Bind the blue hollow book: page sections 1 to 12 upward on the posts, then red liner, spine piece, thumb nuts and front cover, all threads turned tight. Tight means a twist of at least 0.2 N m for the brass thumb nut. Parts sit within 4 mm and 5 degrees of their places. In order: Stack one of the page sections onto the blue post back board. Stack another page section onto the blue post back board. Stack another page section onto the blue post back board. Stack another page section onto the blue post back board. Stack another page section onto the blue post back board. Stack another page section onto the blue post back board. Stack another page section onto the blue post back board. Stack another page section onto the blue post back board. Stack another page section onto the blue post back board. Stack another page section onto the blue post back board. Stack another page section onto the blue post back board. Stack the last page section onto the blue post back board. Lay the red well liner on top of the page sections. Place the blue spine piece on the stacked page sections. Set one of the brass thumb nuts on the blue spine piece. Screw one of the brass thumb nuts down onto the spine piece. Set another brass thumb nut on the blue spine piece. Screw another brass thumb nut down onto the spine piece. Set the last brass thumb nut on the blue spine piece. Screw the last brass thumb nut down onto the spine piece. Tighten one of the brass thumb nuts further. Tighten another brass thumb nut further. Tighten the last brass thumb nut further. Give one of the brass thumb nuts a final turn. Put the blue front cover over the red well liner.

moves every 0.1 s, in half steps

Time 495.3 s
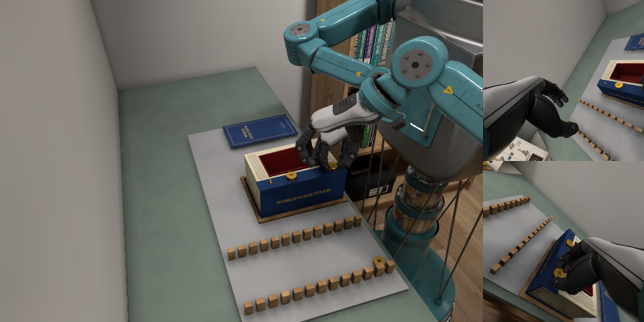C539 R554656433500600499402500481018t515530624i524562625m506563625e541606501 L539611384500600500599500484046t515484624i524423625m507423625e617593341

R499500502500462500500t500499500i500501500m500501500
R500500500500432500500t500499500i500502500m500502500e474472557
R500500500501406498500t499498500i500502500m500503500
R499500502501396498500t499495500i500507500m500506500e476462587
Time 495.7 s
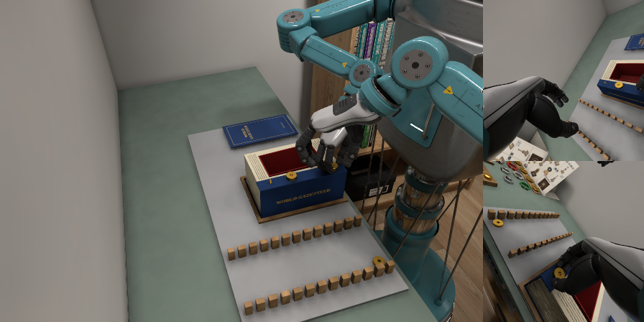C539 R554657433500600500421500439022t516527624i524564625m506566625e536602512 L539611384500600500599500484046t515484624i524423625m507423625e617593341

R499498502500396500500t499494500i500507500m500506500
R500498500498406499500t500496500
R500500500499418498500e492462539
R500500500499426498500
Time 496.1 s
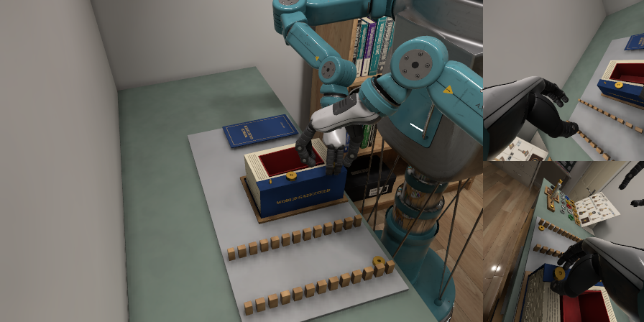C539 R555657434500600501484501401034t515522624i524571625m506571625e534594524 L539611384500600500599500484046t515484624i524423625m507423625e617593341

R498498499498434499500
R499498498498440499500
R501498498501442498500
R498500499500438500500i499501500
